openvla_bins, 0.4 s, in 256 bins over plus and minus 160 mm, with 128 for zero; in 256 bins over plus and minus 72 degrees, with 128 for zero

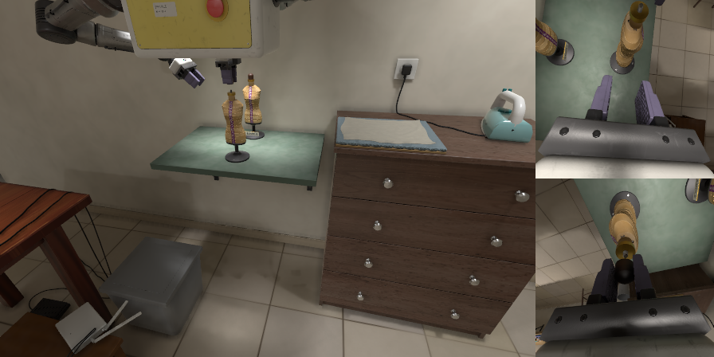R -145 -377 1008, 3 86 51, 35 -49 80, 24. L -281 -388 1058, 70 68 20, -26 51 -82, 35. Base. Camera 1340, -3 -86 -51

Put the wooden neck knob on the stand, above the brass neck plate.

130 138 135 128 128 128 51 128 128 128 128 128 128 94 128 128 128
